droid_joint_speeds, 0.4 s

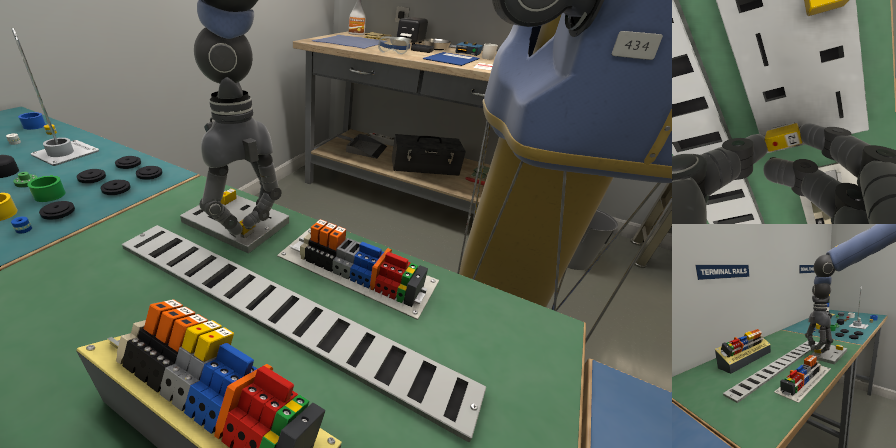R joints 4 111 -25 117 -58 12 -29, 483 -676 52, 3 6 -100, -81 59 1, 12, tips 0 -26 177, 15 23 178, -15 -7 164. Torso joints 630. Camera 983 -429 418, -81 -15 -56, -21 98 5

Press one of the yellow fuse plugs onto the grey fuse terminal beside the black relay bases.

[0.01, 0.02, 0.00, 0.01, -0.01, 0.02, 0.01, 1.00, 0.000, 0.000, 0.000, 0.000, 0.000, 0.000, 0.000, 0.000, 0.000, 0.000]
